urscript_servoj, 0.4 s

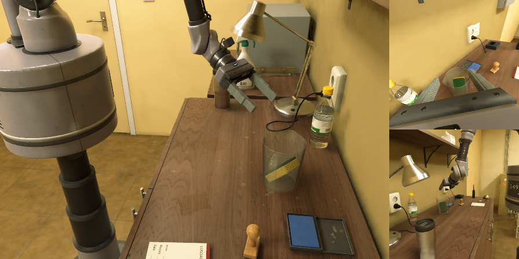R joints 26 65 101 81 -63 2, 452 -418 1121, 11 -86 -50, -99 -13 0, 85. Torso joints 436. Camera -181 -984 1525, 49 71 -51, 80 -59 -4
servoj([0.4572, 1.1384, 1.7612, 1.4185, -1.0910, 0.0418])
rq_move(57)
set_torso([0.436])

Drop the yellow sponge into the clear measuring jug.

halt
